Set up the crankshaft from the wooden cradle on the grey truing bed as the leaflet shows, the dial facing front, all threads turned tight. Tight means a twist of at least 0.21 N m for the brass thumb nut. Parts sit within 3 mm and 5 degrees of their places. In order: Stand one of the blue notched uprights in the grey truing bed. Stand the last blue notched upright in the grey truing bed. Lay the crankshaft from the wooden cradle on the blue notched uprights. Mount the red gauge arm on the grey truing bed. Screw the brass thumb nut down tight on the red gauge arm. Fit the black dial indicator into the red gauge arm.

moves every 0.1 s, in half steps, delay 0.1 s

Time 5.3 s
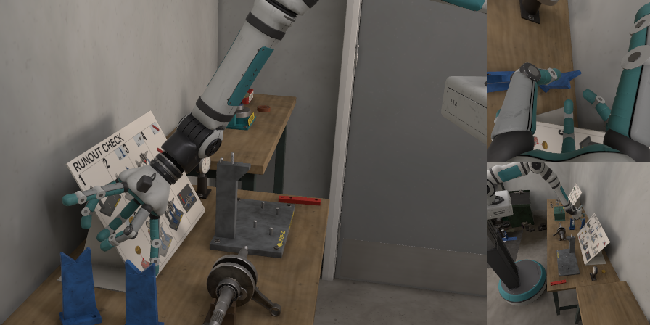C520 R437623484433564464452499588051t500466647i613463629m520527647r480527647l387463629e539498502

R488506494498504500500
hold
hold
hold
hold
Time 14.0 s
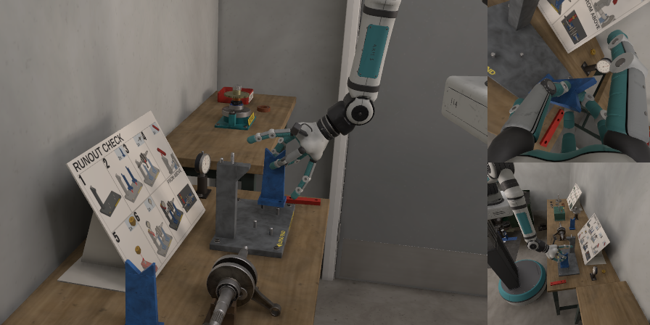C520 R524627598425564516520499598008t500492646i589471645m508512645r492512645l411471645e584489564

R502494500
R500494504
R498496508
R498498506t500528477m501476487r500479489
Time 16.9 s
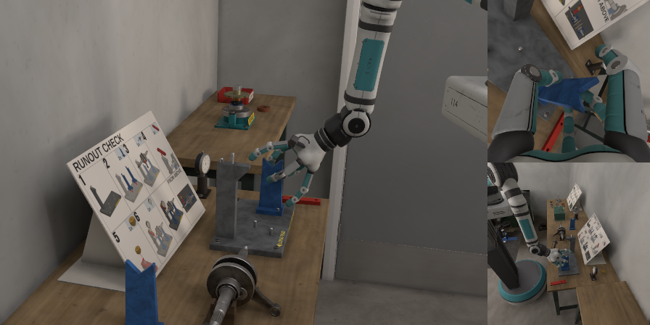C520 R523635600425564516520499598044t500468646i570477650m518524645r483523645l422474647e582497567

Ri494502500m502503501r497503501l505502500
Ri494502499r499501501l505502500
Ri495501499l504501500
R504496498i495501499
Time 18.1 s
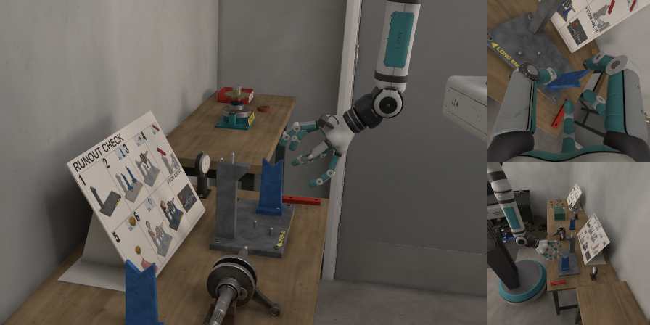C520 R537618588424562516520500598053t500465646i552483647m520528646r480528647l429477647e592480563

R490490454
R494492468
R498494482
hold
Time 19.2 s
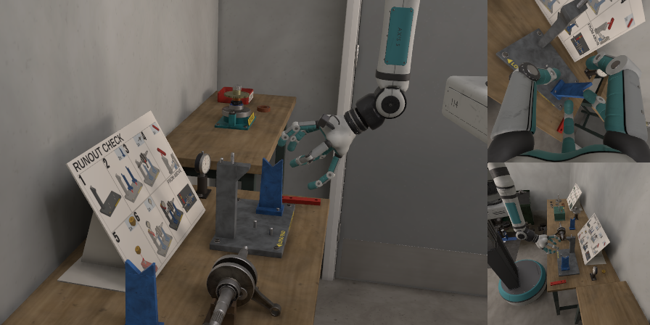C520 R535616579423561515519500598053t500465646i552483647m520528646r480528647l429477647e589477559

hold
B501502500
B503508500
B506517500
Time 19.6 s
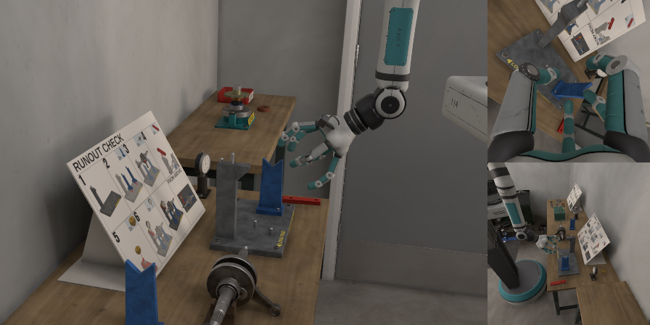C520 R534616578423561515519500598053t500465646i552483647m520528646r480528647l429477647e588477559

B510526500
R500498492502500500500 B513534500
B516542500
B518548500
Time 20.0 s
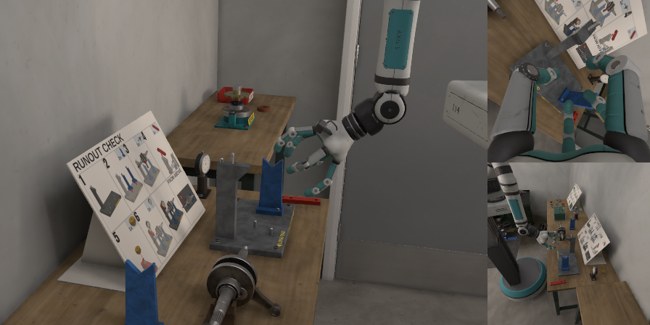C520 R531616565422561516519499598053t500465646i552483647m520528646r480528647l429477647e585477548

B521553499
B522557499
B523561500
B524562500
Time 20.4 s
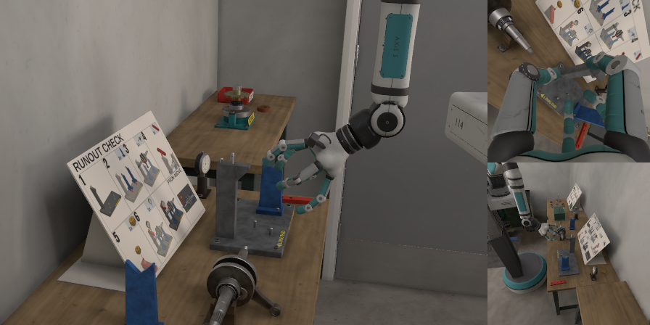C520 R523616541423561516519499598053t500465646i552483647m520528646r480528647l429477647e578477524

B524563500
B523562500
B523560500
B522557499
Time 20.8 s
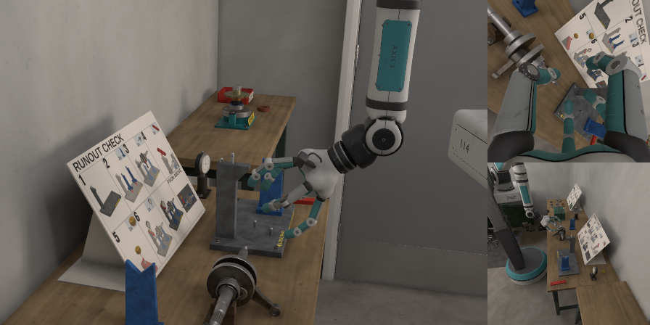C520 R515616512423561516519499598053t500465646i552483647m520528646r480528647l429477647e569477496

B520553499
B518547500
B515540500
B513533500
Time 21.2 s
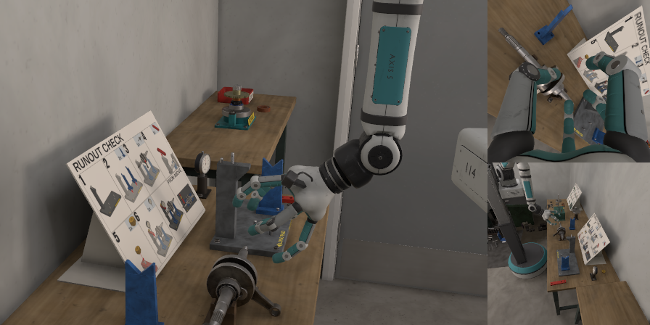C520 R508616489423561516520499598053t500465646i552483647m520528646r480528647l429477647e562477472

B510525500
B506517500
B503508500
hold
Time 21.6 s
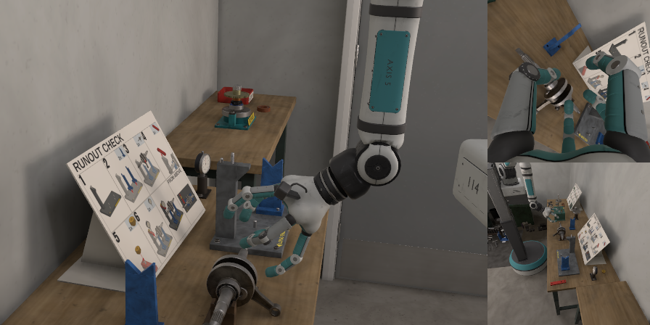C520 R504616478423561516520499598053t500465646i552483647m520528646r480528647l429477647e558477459

hold
hold
R500498498
hold
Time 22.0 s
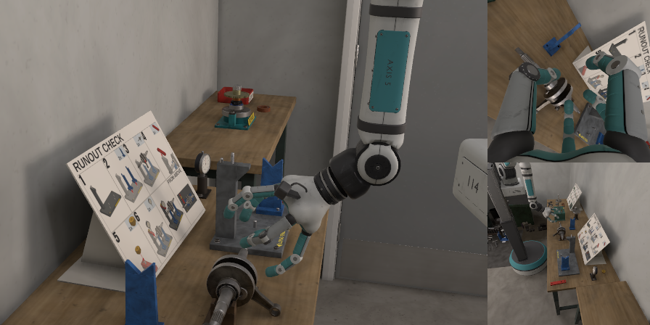C520 R505616479423561516520499598053t500465646i552483647m520528646r480528647l429477647e558477459

hold
hold
R482500492
R458504486500500502500
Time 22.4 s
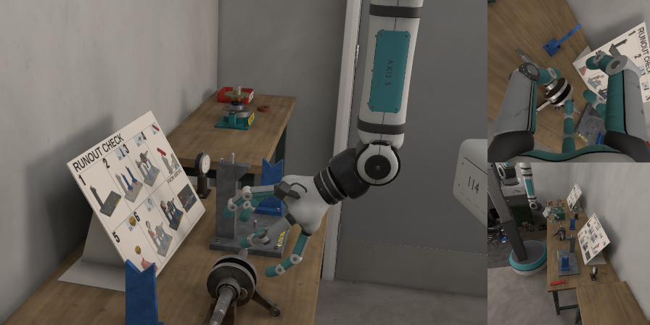C520 R503616478422561516520499598053t500465646i552483647m520528646r480528647l429477647e557477459

R436510480
R424514474500500504500
R420522470500500506500
R424528472
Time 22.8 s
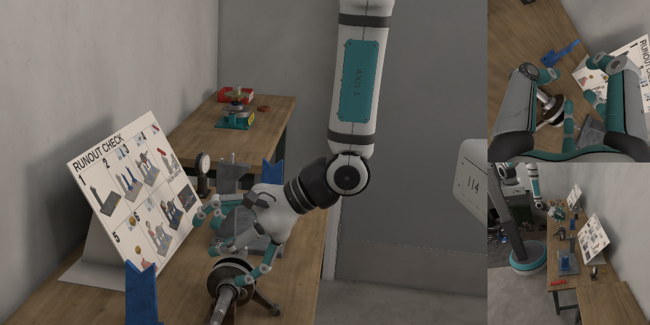C520 R487620473421559516519500598053t500465646i552483647m520528646r480528647l429477647e544482454

R440530480502500504500
R456528488
R470522494
R480514498
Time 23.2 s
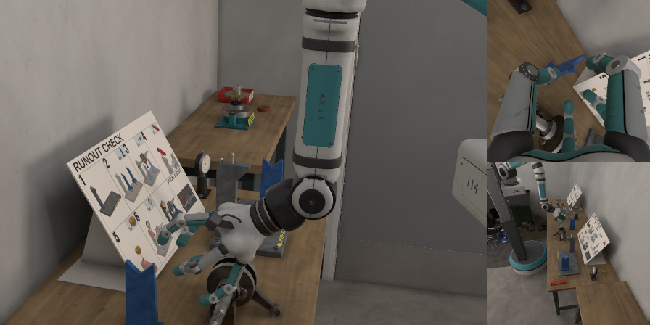C520 R476626470420558516519500598053t500465646i552483647m520528646r480528647l429477647e536488452

R492506500
hold
R502498498
hold
R498502498
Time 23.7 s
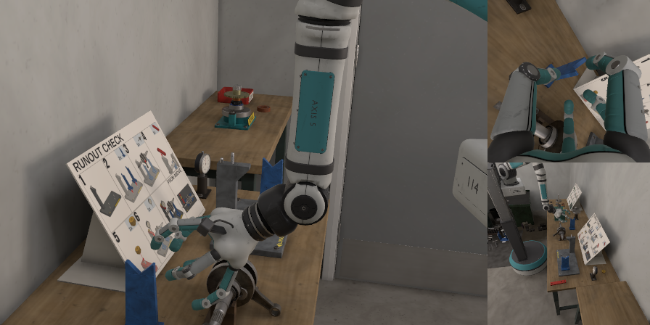C520 R474627470420557516519500598053t500465646i552483647m520528646r480528647l429477647e534491451

R474516500
R448532502
R440538504
R446536506500502502500
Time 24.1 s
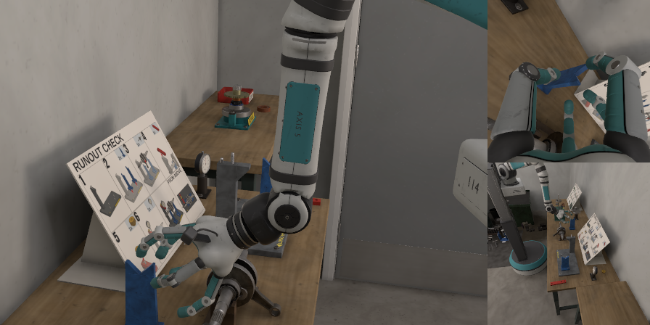C520 R466633471420557516519500598053t500465646i552483647m520528646r480528647l429477647e530495450

R462526506
R478516504500500500500
R490506502
hold
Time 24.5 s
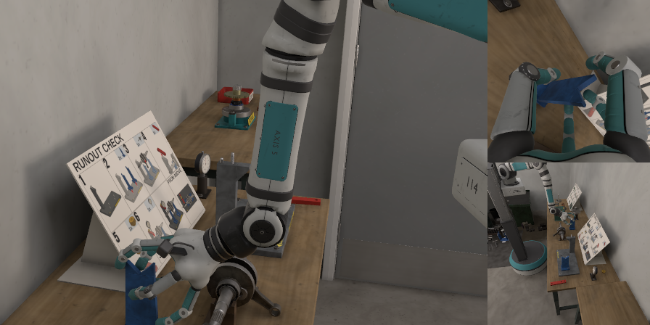C520 R458638472420557516520500598053t500465646i552483647m520528646r480528647l429477647e526503448

hold
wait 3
R504496500
hold
hold
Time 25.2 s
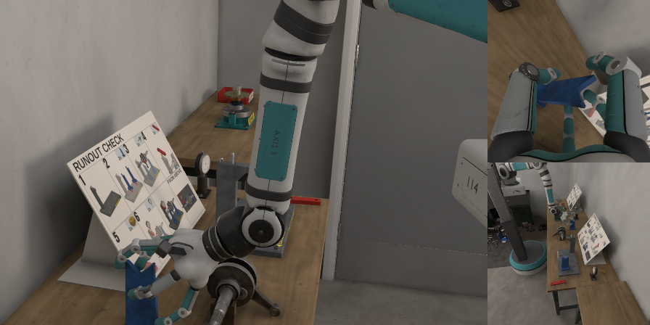C520 R458638472420557516520500598053t500465646i552483647m520528646r480528647l429477647e526503448

hold
Rt500510503m496494501r504494501
Rt500513500m494491498r507491498
Rt500516498m492490496r508489496
Rt500520494m492489495r508488495
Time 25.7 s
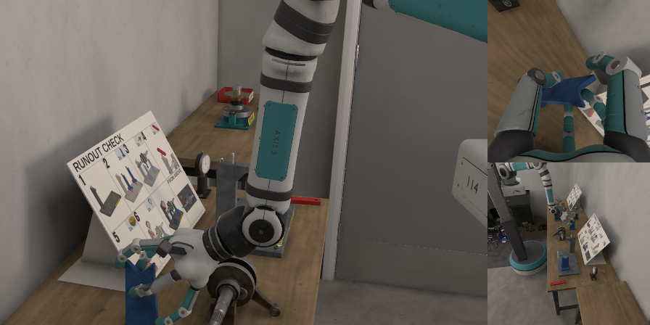C520 R458638472420557516520500598037t500475648i552483647m516522646r484522646l429477647e526503448

Rt500519493m493490496r507490495
Rt500518493m494491497r507491496
Rt500518491m494491496r507490495
Rt500516492m493491495r507490494
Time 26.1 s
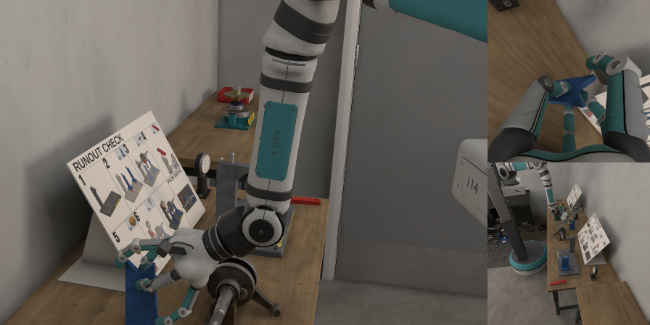C520 R458638472420557516520500598012t500493643i552483647m510514643r491514643l429477647e526503448

Rt500517492m494490495r506490494
Rt500518490r505489494
hold
hold
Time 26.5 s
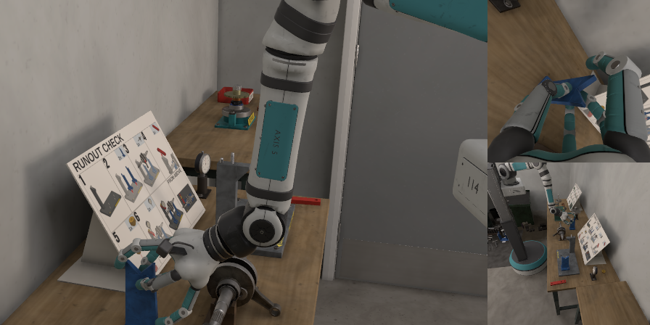C520 R458638472420557516520500598011t500495644i552483647m509516644r491516644l429477647e526503448

R498494502
R498488504500502500500
R498476504
R500462500
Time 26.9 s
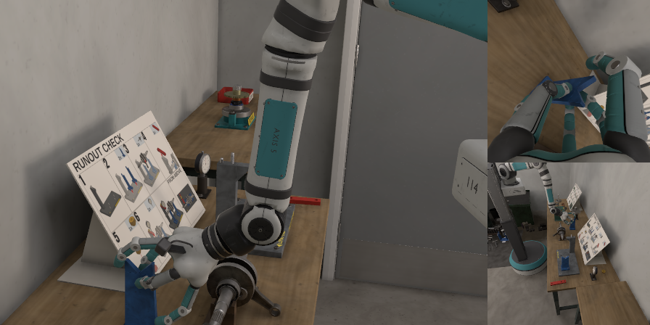C520 R458637472420558517521500598011t500496645i552483647m508516644r491516644l429477647e526502448

R502452500
R504450498
R504466498
hold
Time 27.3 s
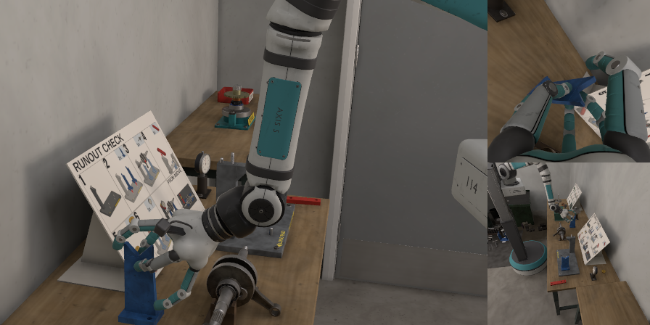C520 R458628473420557517521500598011t500496645i552483647m508517644r490516644l429477647e528495446

hold
hold
R514476506
R528454514500498500500
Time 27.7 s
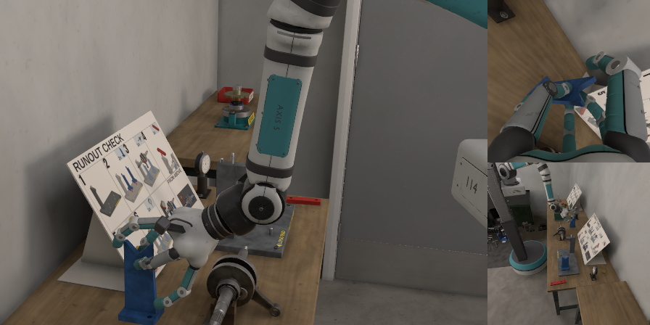C520 R458628473420558517521500598011t500495645i552483647m507517644r490516644l429477647e528494446

R544432524
R556422532498498502500
R562420538498496502500
R566424542498496502500
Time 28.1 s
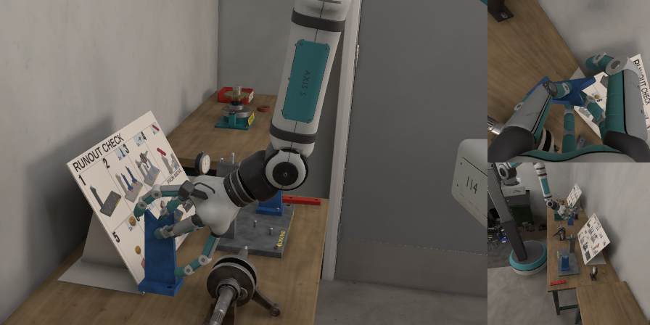C520 R468614479419557515519501598011t500496645i552483647m507517644r490515644l429477647e537482448

R568426546496496502500
R570430548496496502500
R570438552498496500500
R572444556500496500500
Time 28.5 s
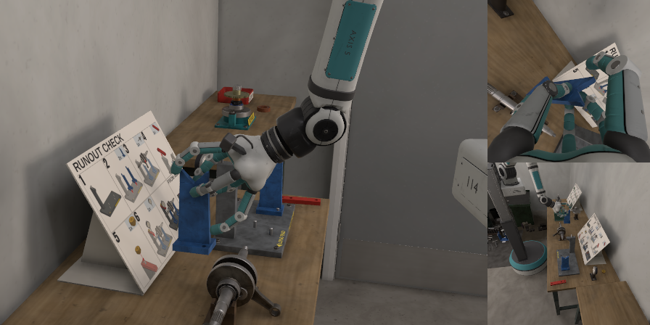C520 R484598491419557511516504599011t500496645i552483647m507517644r490515644l429477647e557468451

R572450562500498502500
R574456564500498502500
R572464568500498502500
R570474574
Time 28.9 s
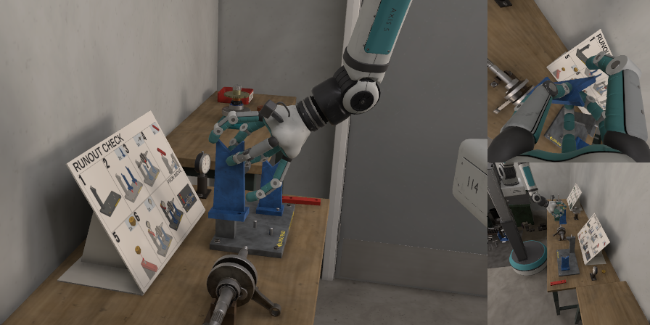C520 R498590504418557509514504599011t500496645i552483647m507517644r490515644l429477647e566465453

R568488578502498502500
R564498582
R556510586
R548520586504500502500
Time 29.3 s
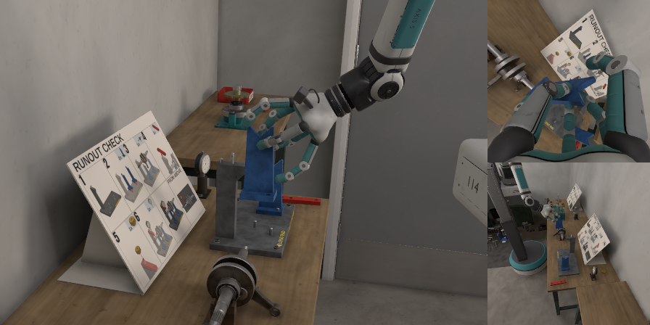C520 R512589522417556508513504599011t500496645i552483647m507517644r490515644l429477647e576469459

R538532586
R530540584504502502500
R522548582506502500500
R514552580506502500500
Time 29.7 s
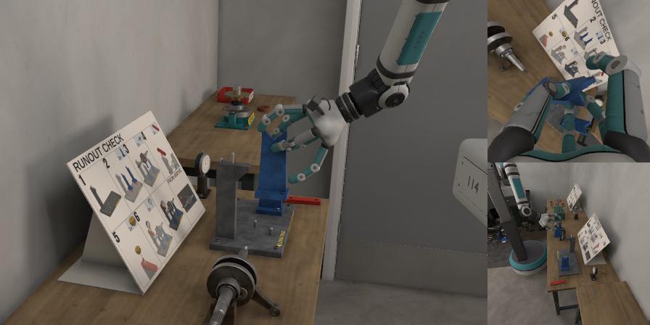C520 R520598542417555509512502599011t500496645i552483647m507517644r490515644l429477647e581483470

R506556576506502502500
R500560572506502502500
R494562568
R488560562504502502500
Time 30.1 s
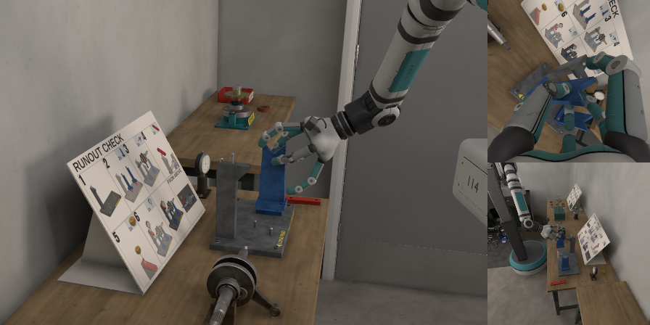C520 R521612559417554511513499599011t500496645i552483647m507517644r490515644l429477647e582503479

R486554548
R486544536
R490532520
R494522508502502500500
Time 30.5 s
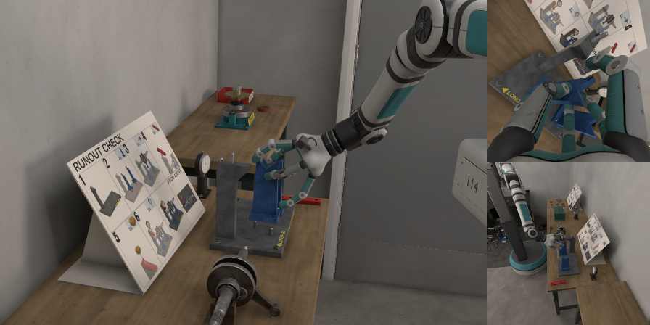C520 R518624569416553512513498599011t500496645i552483647m507517644r490515644l429477647e581526482

R498508502
R500498500502502500500
hold
hold
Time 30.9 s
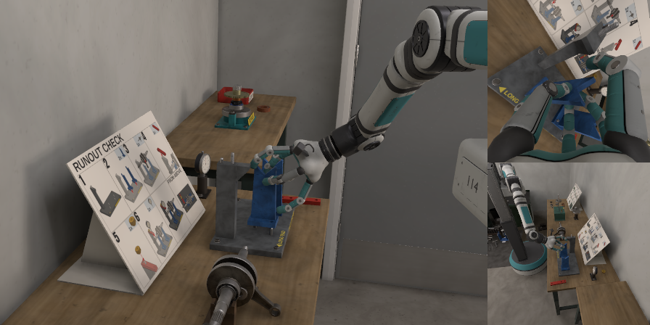C520 R517627570417554513514497599011t500495645i552483647m507517644r490515644l429477647e580531482

hold
hold
R500492496
hold
